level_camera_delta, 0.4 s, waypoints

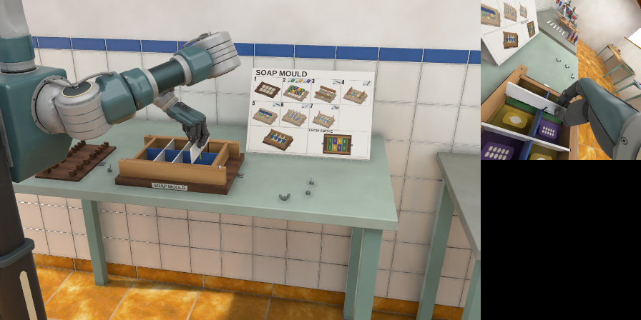R -135 555 1344, 13 99 3, 95 -11 -30, 0, tips 14 38 124, 23 52 126, 7 54 125, -10 42 56, -22 42 51. Base. Camera 669, 0 42 91, 100 1 0

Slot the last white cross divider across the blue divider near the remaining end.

R500506501t502511496i499493498m499496498r500500500l500500500 B500500500
